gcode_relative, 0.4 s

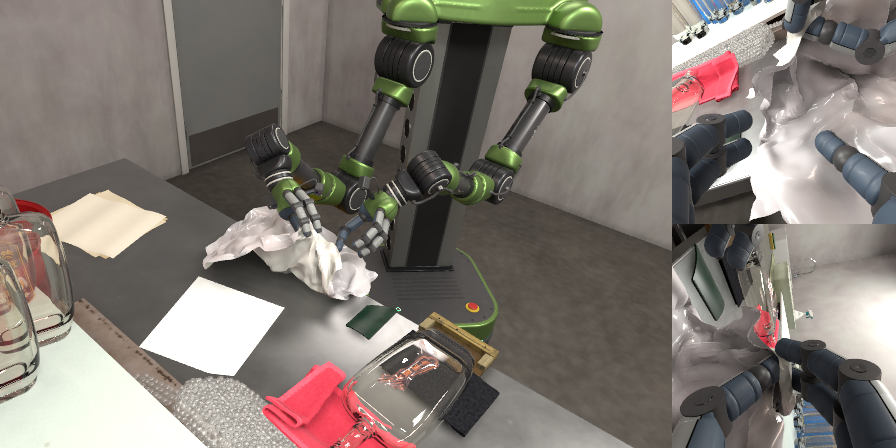R 579 -493 880, 93 36 -5, 7 -3 100, 0, tips 0 -4 145, 12 2 146, -12 2 147. L 565 -411 829, 70 -62 -35, -70 -53 -48, 46, tips 0 32 146, 12 -32 147, -12 -31 147. Camera 1350 -570 1403, -83 13 -55, 11 99 7

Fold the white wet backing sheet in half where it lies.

T2 G91 G1 X8.4 Y3.5 Z14.8 A11.3 B-4.6 C-9.3 S36.1
T2 M100 (thumb) 0.0 -5.5 0.1
T2 M100 (index) 0.0 6.0 0.6
T2 M100 (middle) 0.0 6.0 0.6
